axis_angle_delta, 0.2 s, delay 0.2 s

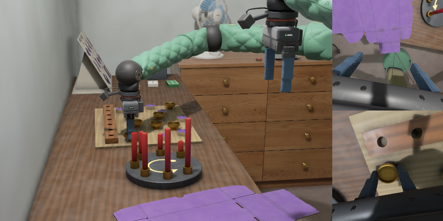R 847 -208 33, 0 0 -100, 8 -100 0, 44. L 518 293 324, 0 0 -100, 0 -100 0, 110. Base. Camera 843 1270 548, -8 -96 -28, -100 8 0

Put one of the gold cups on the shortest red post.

right position: 0.0 0.1 1.2; gripper: 3.6
left position: 0.0 0.0 0.0
base: 0.0 0.0 0.0
